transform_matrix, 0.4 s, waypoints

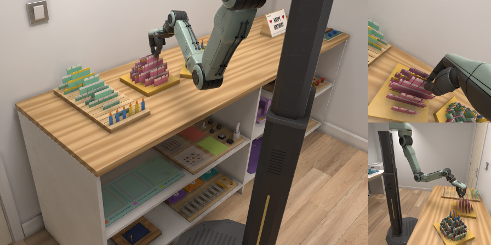R 565 -436 161, 10 -7 -99, 83 -55 13, 0, tips 20 49 148, 22 64 150, 8 54 76, -14 51 67. Base. Camera -168 1098 914, 29 -78 -56, -93 -37 4
matrix: 0.550 0.829 0.103 0.565 0.835 -0.545 -0.074 -0.436 -0.005 0.127 -0.992 0.161; gripper: 0.000; thumb: 0.020 0.049 0.148; index: 0.022 0.064 0.150; middle: 0.008 0.054 0.076; ring: -0.014 0.051 0.067
base: 0.000 0.000 0.000

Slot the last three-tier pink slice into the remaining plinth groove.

matrix: 0.550 0.829 0.103 0.565 0.835 -0.546 -0.074 -0.436 -0.005 0.127 -0.992 0.156; thumb: 0.022 0.063 0.143; index: 0.024 0.051 0.144; middle: 0.008 0.053 0.076; ring: -0.014 0.051 0.068
